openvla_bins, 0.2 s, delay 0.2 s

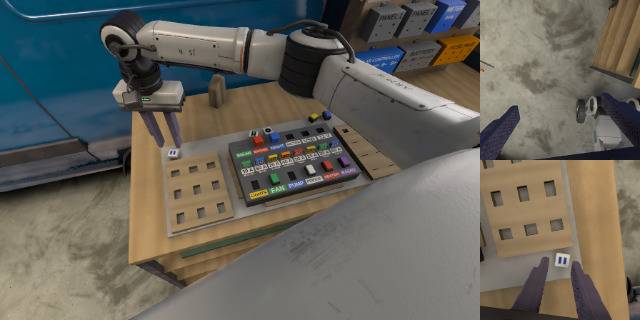R -185 -48 562, 1 60 80, -100 -3 4, 35. L -484 147 174, 0 60 80, 77 -51 38, 128. Base. Head -28 53. Camera 503, 0 -59 -80

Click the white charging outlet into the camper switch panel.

127 128 129 128 128 128 70 128 128 128 128 128 128 255 128 128 128 128 128
